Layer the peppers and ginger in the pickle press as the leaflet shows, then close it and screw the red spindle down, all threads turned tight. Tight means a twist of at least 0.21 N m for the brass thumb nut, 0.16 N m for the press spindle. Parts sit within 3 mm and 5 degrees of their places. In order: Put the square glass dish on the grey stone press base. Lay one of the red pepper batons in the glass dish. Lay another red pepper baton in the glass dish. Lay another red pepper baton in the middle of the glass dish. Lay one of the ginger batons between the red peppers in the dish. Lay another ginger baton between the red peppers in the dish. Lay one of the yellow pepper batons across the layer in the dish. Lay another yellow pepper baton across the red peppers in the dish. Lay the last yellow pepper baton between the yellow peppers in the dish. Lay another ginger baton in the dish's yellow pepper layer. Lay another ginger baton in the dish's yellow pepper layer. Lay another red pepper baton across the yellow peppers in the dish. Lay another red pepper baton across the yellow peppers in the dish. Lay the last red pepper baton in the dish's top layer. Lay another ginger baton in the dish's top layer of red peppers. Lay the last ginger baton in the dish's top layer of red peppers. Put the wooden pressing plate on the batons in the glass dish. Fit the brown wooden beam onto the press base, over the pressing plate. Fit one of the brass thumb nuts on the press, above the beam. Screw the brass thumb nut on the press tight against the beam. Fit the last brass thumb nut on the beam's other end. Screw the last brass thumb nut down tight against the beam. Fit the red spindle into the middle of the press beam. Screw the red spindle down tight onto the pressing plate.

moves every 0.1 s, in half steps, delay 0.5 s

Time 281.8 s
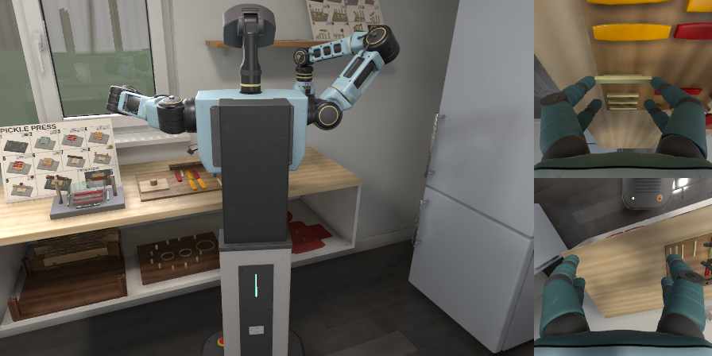C522 R535585617500600500400500491112t519434631i519566631m481566631r481434631e589516564 L445640624523597509467499595072t519544631i519456631m481462631r481539631e371563576

L355464440498558501500i500503500r500501500
L355464440498558501500r500501500
L352466439498558501500t500499500
L352468439499558503500
L352474439499558503500i500503500r500501500
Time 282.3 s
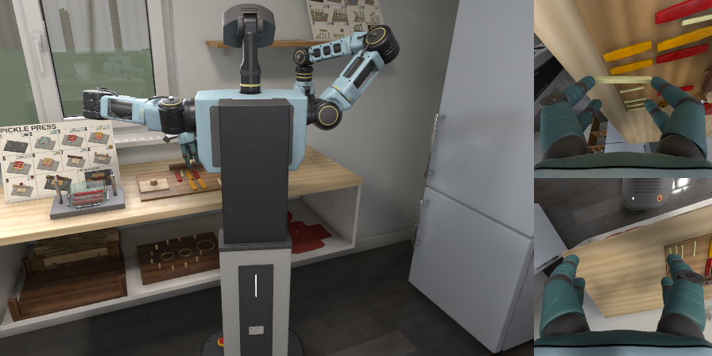C522 R535585617500600500400500491112t519434631i519566631m481566631r481434631e589516564 L421630615525597501498499600072t519544631i519456631m481460631r481540631e360565552

L352480439499558503500e507520440
L350488437497558503500e507520453
L350494437499558503500e507520459
L350498437496558501500e506514468
L350500437498558501500e505508473
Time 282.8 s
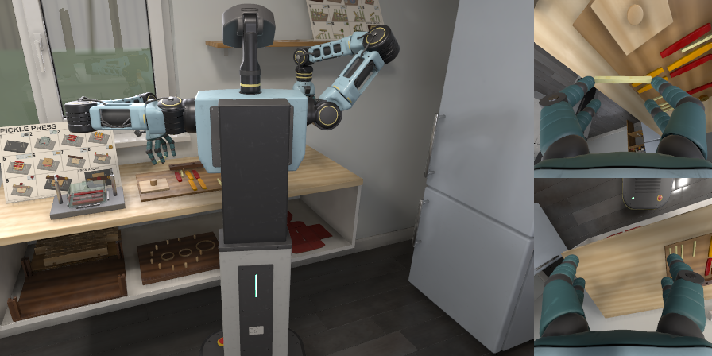C522 R535585617500600500400500491112t519434631i519566631m481566631r481434631e589516564 L393623604524597493535499594073t519544631i519456631m481459631r481541631e359569533

L351500437499560503500e504506482
L351500437499560503500e502504489
L358498439499556503500
L370498443499550503500
L398498455499540503500
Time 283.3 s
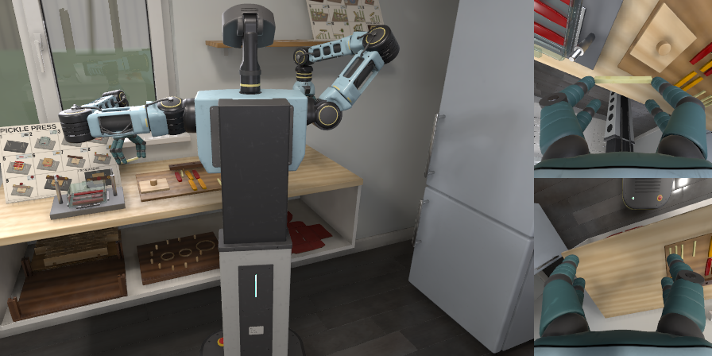C522 R535585617500600500400500491112t519434631i519566631m481566631r481434631e589516564 L365621593519597485567499575073t519545631i519456631m481459631r481542631e360572524

L427498466499530503500
L457498479
L479498488499510504500
hold
L499498496499502503500
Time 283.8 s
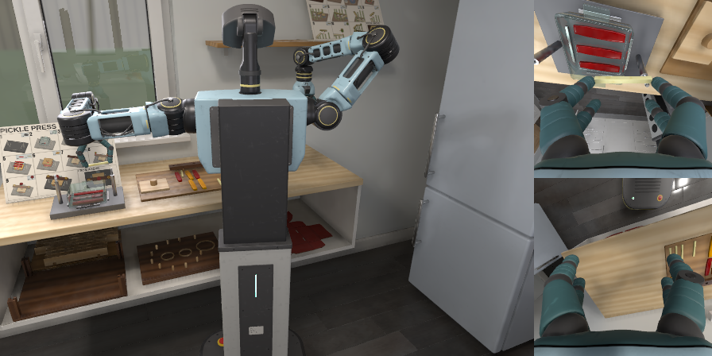C522 R535585617500600500400500491112t519434631i519566631m481566631r481434631e589517564 L340622583513597480587498549073t519545631i519456631m481459631r481542631e361573523

hold
hold
hold
hold
hold
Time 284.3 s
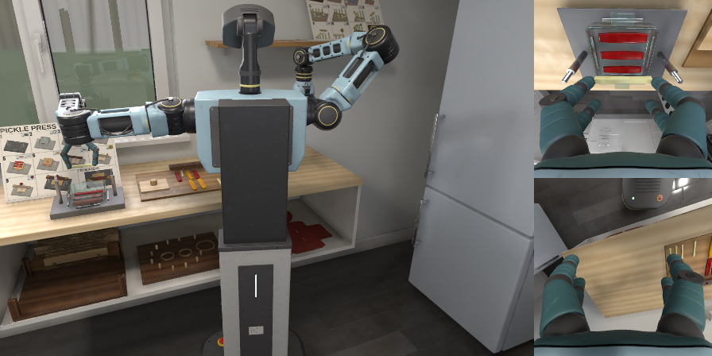C522 R535585617500600500400500491112t519434631i519566631m481566631r481434631e589517564 L330621579509597478593499537073t519545631i519456631m481459631r481542631e361572523

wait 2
L502510499
L502526499
L504554501501502502500
L504578501
L504602501
L502612499e499504511
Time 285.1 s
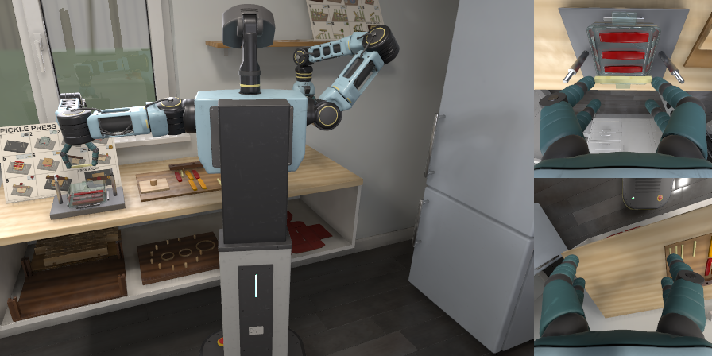C522 R535585617500600500400500491112t519434631i519566631m481566631r481434631e589517564 L330621579509597477593500537073t519545631i519456631m481459631r481542631e361572523

L501608497e499508515
L501594497e498508518
L503570497e498502513
L503550497
L503528497
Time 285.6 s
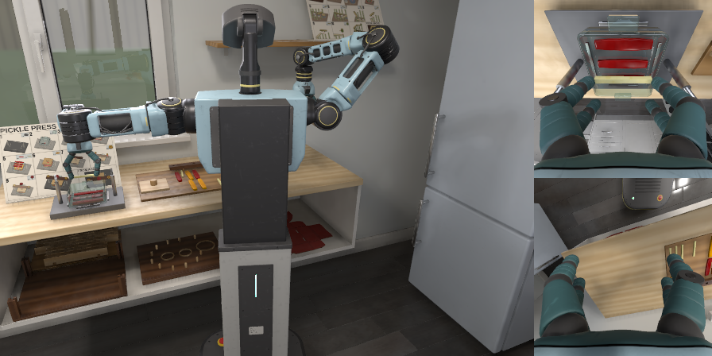C522 R535585617500600500400500491112t519434631i519566631m481566631r481434631e589517564 L330636579509597477593500536073t519545631i519456631m481459631r481542631e360572524

L501514497
hold
hold
hold
Li500502500
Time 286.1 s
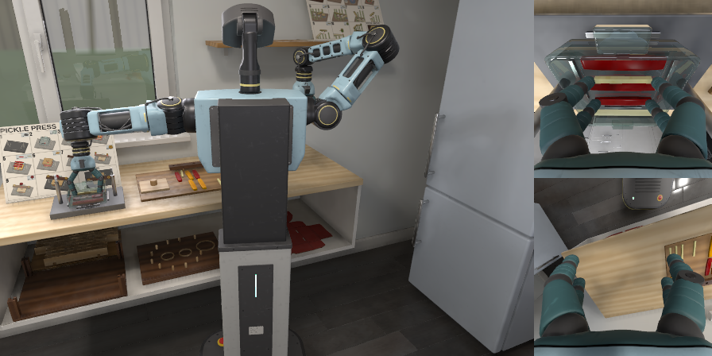C522 R535585617500600500400500491112t519434631i519566631m481566631r481434631e589516564 L330650579509597477593500536073t519545631i519456631m481459631r481542631e360572527

Lt500499500i500501500
Lt500501500i500499500m500499500r500501500
Lt500504500i500497500m500496500r500504500
Lt500505500i500496500m500495500r500505500
Li500496500m500496500r500504500
Li500495500
Lt500505499
L504498499i500494499
L504490499t500506499i500493499
L504478499t500507499
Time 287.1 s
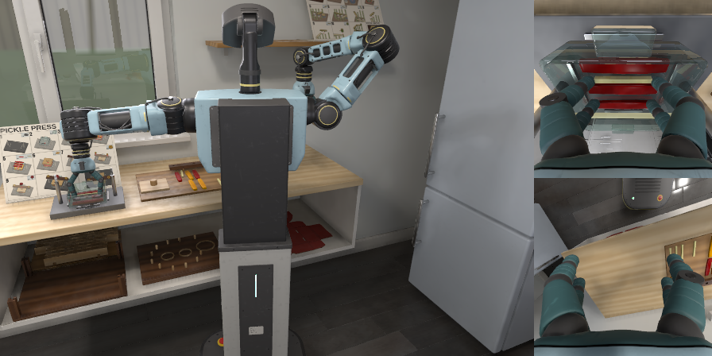C522 R535585617500600500400500491112t519434631i519566631m481566631r481434631e589516564 L330651579508597478593500536074t519545631i519455631m481456631r481545631e360572527

L504458499502500499500t500507499i500492499
L504438499505500502500t500507499i500492498
L503414497520500508500i500493498
L504394494534500514500i500497499m500497500r500503500
L502382493539500514500t500501500i500502501e530524409
L501384491534500514500t500497501i500504501m500497500e527522430
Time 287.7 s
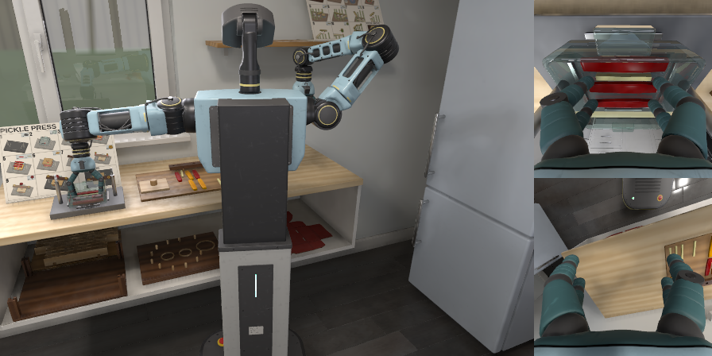C522 R534585617500600500400500491112t519434631i519566631m481566631r481434631e589516564 L330650579508597477593500536078t519548631i519453631m481455631r481546631e360572527

L502404493t500496501e517518463
L501430497e507508485
L502458499
hold
hold
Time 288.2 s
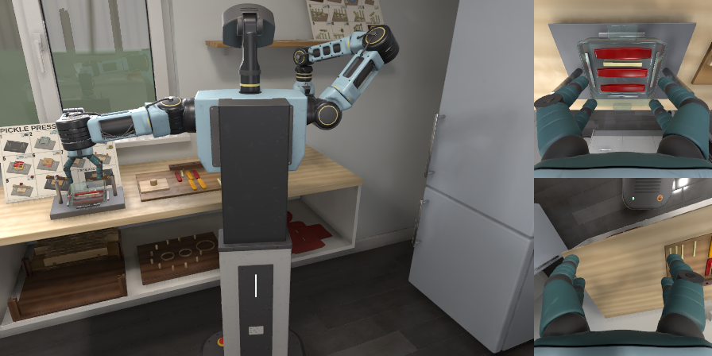C522 R535585617500600500400500491112t519434631i519566631m481566631r481434631e589516564 L331633579502600493593500536089t518553630i519448630m481453631r481548631e363575516

hold
hold
hold
hold
hold
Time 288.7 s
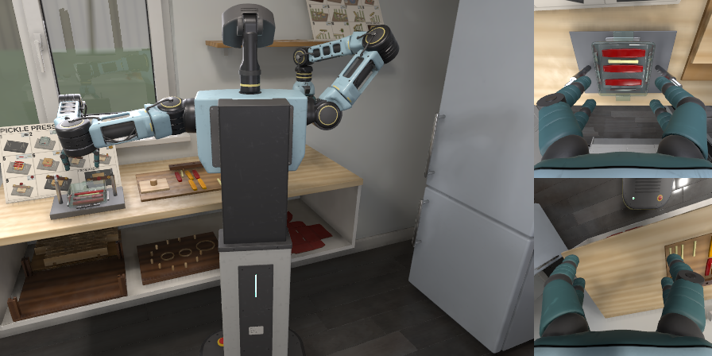C522 R535585617500600500400500491112t519434631i519566631m481566631r481434631e589516564 L330622579500600500593500536083t518550631i519450631m481452631r481549631e365576511

hold
L504498499
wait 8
L502496499502490499500t500504500i500496500m500495500r500505500
L500496500503480497500t500516500i500484500m500483500r500517500
L499494504506460492500t500528493i500472493m500471493r500528493
L496494508509442489500t500526491i500474491m500473490r500527490
L495492510510424486500m500482491r500518491
L495492510512414485500e502510499
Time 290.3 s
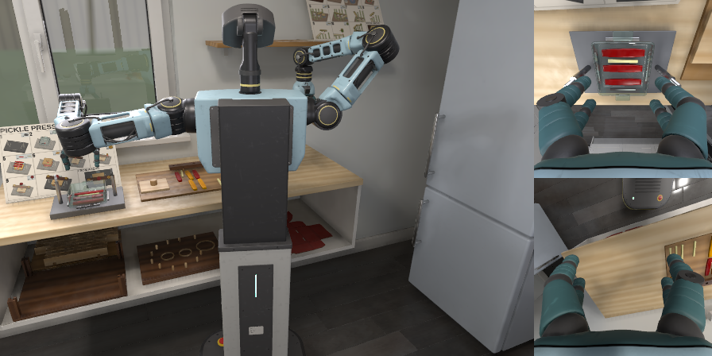C522 R535585617500600500400500491112t519434631i519566631m481566631r481434631e589516564 L331622579500600500593500536084t518550631i519450631m481451631r481549631e365576511

L495490510514408487500i500496498e506514492
L496490512517406488500e510522486
L496490512520406491500
L496490512521406493500
L498490511521406495500
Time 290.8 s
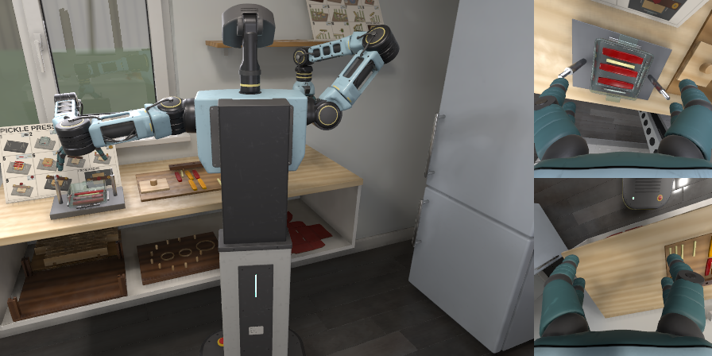C522 R535585617500600500400500491112t519434631i519566631m481566631r481434631e589516564 L330621581505600505577493563112t518579623i519422624m481422624r481578624e365576512

L498490511522406497500e519520470
L499490511521408499500e520524472
L499492511520414502500
L501492508516430503500
L500494506511450502500
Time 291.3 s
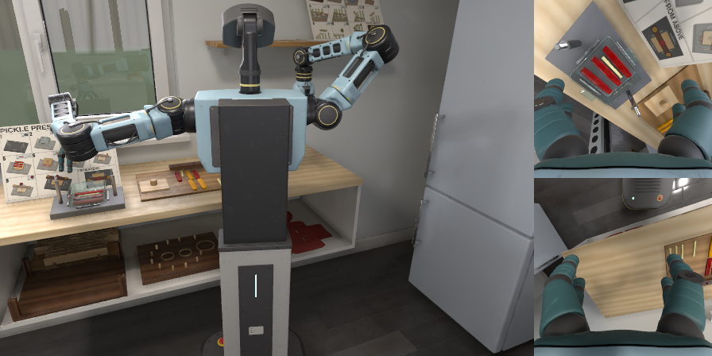C522 R535585617500600500400500491112t519434631i519566631m481566631r481434631e589516564 L328619584504598521521478595112t518580622i519420622m481420622r481580622e367580509

L501496504507470502500
hold
hold
hold
hold
